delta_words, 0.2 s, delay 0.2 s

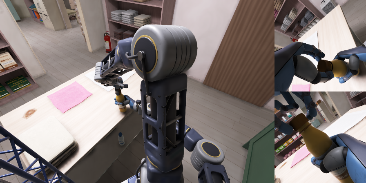R -126 580 523, -98 6 -18, -18 1 98, 8, tips 13 29 101, 19 54 103, 4 47 100, -10 52 100. L -101 496 531, -1 100 -1, -19 -1 -98, 38, tips 13 -14 104, 20 -65 105, 5 -65 105, -8 -34 55. Camera 1396, 0 69 73, 100 0 0

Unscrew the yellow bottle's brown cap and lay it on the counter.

R right 0 tipaway 0 close 8t506529486i497480493m500499499r500495499 L left 4 up 1 near 2 ccw 1 close 10t500496500i500507500m500506500r500500500
